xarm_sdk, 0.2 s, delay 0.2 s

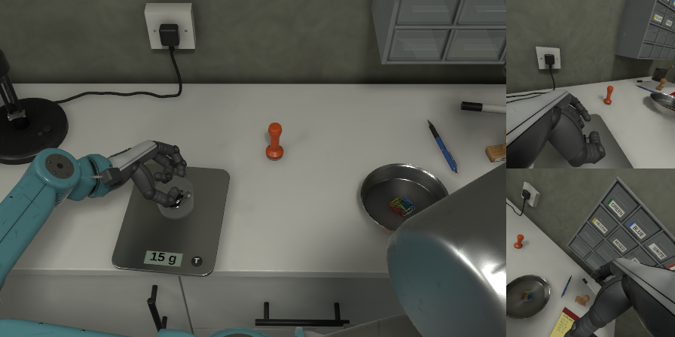R 480 -120 301, 0 0 -100, 100 0 0, 96, tips 15 -12 123, 21 106 124, 4 106 125. L 504 353 79, -10 -72 -69, -99 14 0, 13, tips 17 -27 106, 17 -67 108, 6 -43 75. Camera -60 216 820, 63 2 -78, 2 -100 -1
right.set_servo_cartesian([479.7, -120.3, 301.3, -180.0, 0.0, 90.0])
right.set_gripper_position(850)
right.move_thumb(15.0, -12.0, 123.1)
right.move_index(21.2, 105.7, 124.2)
right.move_middle(4.0, 106.3, 125.3)
left.set_servo_cartesian([503.6, 353.1, 79.0, -179.7, -46.3, -98.1])
left.set_gripper_position(113)
left.move_thumb(17.0, -27.2, 106.3)
left.move_index(17.3, -66.7, 107.6)
left.move_middle(6.2, -43.3, 74.8)

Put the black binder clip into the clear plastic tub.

right.set_servo_cartesian([479.5, -120.5, 301.4, -180.0, 0.0, 90.0])
right.move_index(21.2, 105.6, 124.3)
left.set_servo_cartesian([479.0, 373.6, 123.3, -179.9, -29.8, -98.3])
left.set_gripper_position(397)
left.move_thumb(14.5, -4.0, 122.5)
left.move_index(15.5, -89.4, 125.1)
left.move_middle(6.3, -43.3, 73.9)
